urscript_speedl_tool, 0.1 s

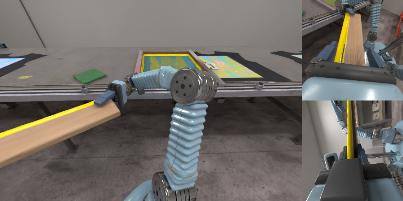R -170 263 298, -39 -8 -92, -3 100 -7, 30. L -422 203 112, 76 43 49, 54 0 -84, 94. Camera 363, 0 62 79, 100 0 0

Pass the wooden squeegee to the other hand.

speedl(in_tool([0.000, 0.000, 0.000, 0.00, 0.00, 0.00]), a=5) # right
rq_move(254) # right
speedl(in_tool([-0.013, 0.017, 0.023, 0.04, 0.00, -0.02]), a=5) # left
rq_move(0) # left
